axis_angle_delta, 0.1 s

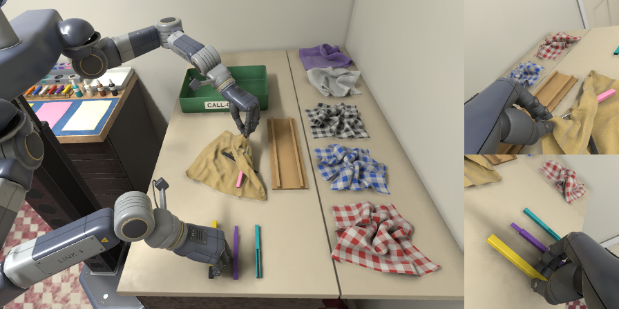R 500 -331 16, 0 0 -100, 100 10 0, 7, tips 15 37 124, 20 59 125, 5 59 125, -12 54 121, -28 56 109. L 581 29 89, 9 -25 -96, -86 46 -20, 0, tips 17 -40 125, 23 -53 127, 8 -50 126, -12 -47 122, -27 -49 109. Base. Camera 602 -637 641, -7 71 -70, 100 4 -7

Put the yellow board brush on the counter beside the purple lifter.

right position: 0.0 0.0 -0.1; rotation: 0.92 0.37 -0.13 0.1; gripper: 0.0; thumb: 0.0 0.9 -0.3; index: 0.0 -0.6 -0.2; middle: 0.0 -0.3 -0.2; ring: 0.0 -0.1 0.0; little: 0.0 0.0 0.0
left position: 0.0 0.0 0.0; rotation: -0.74 -0.03 -0.67 0.1; gripper: 0.0; thumb: 0.4 -4.0 -2.3; index: -0.4 2.6 -1.3; middle: -0.3 1.1 -0.6; ring: 0.0 -0.1 -0.1; little: 0.0 0.0 0.0
